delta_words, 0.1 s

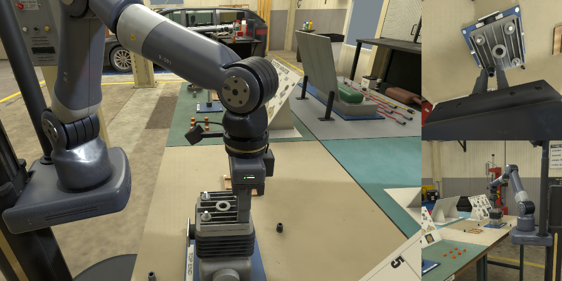R 49 318 351, 0 100 0, 0 0 100, 21. Base. Camera 505, -1 46 89, 100 3 0

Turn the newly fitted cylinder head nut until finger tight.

R near 1 ccw 28
